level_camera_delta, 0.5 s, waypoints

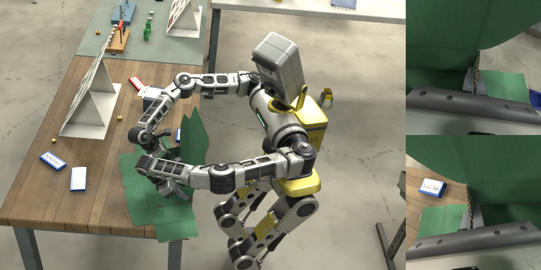R -33 1303 1405, 60 73 33, 45 4 -89, 2. L 27 1303 1188, 69 73 3, 7 -4 -100, 2. Base. Camera 2199, 5 65 76, 100 -7 0

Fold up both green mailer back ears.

R499500502498510500498 L500500498502491500498 B500500500
